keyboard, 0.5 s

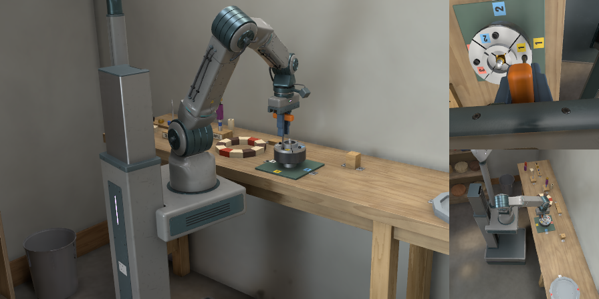R 171 581 1875, -2 100 0, -67 -1 -75, 17. Base. Camera 720, -1 32 95, 100 4 0

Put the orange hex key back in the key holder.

> d26 r46 w2 q20 x17
